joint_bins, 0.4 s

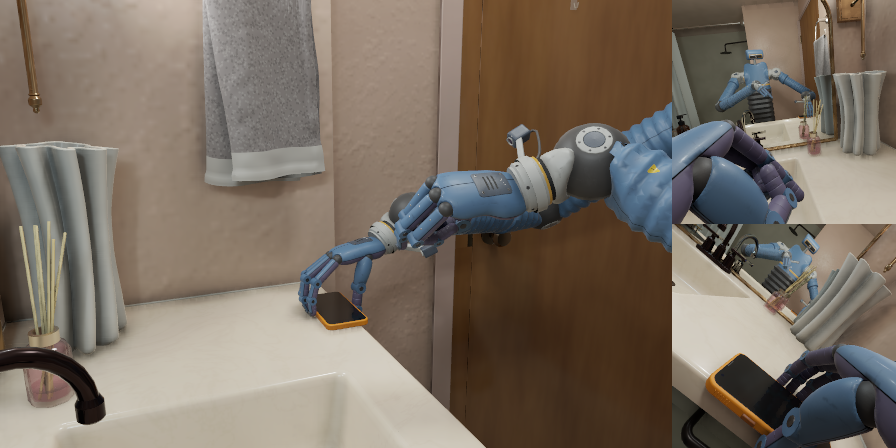R joints 26 49 -28 98 31 -44 34, 816 -422 -3, 37 11 -92, 93 0 37, 82, tips 14 -7 143, 23 90 143, 6 90 143, -11 91 138. L joints 55 17 -57 100 10 -62 89, 822 -147 199, 39 -60 -70, -92 -21 -34, 0, tips 22 -47 90, 15 -42 142, 7 -34 81, -9 -32 71. Torso joints 468. Camera 1140 468 389, -33 -91 -23, -94 35 -2

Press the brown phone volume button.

128 128 128 128 128 128 128 182 128 117 126 128 138 128 128 134 129 128 132 128 128 128 128 128 128 128 128 0 128 128 128 128 128 128 128 128 128 128 128 128 128
